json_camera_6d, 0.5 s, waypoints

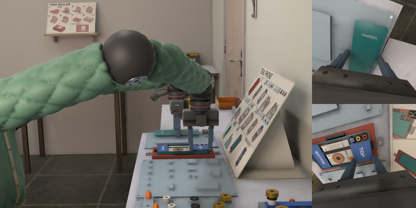R 143 137 1474, 3 98 18, 100 -2 -3, 49. L 79 98 1746, 3 98 19, -1 -19 98, 84. Camera 1269, -3 -98 -19
{"right": {"position": [0.143, 0.137, 1.474], "rotation": [0.028, -0.184, 0.983, 0.999, -0.021, -0.032], "gripper": 0.049}, "left": {"position": [0.079, 0.098, 1.746], "rotation": [-1.000, 0.027, -0.003, -0.008, -0.188, 0.982], "gripper": 0.084}}

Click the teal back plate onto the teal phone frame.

{"right": {"position": [0.143, 0.137, 1.474], "rotation": [0.028, -0.183, 0.983, 0.999, -0.020, -0.032], "gripper": 0.053}, "left": {"position": [0.080, 0.098, 1.746], "rotation": [-1.000, 0.027, -0.003, -0.008, -0.188, 0.982], "gripper": 0.075}}
